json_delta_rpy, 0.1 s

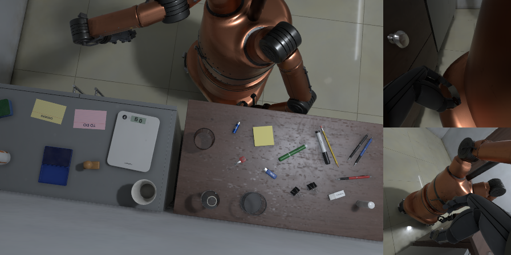R 458 -203 944, -1 0 -100, -97 26 1, 50, tips 12 8 105, 20 70 106, 5 70 105, -8 34 56. L 112 202 301, -34 -54 -77, -94 13 33, 15, tips 13 -19 105, 13 -57 106, 6 -38 54, -9 -35 49. Camera 577 363 2216, -9 -11 -99, -79 61 0

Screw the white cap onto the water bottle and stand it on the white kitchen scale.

{"right": {"grip": 0.61}, "left": {"position": {"x": -3.9, "y": 2.9, "z": 3.2}, "grip": 0.00}}
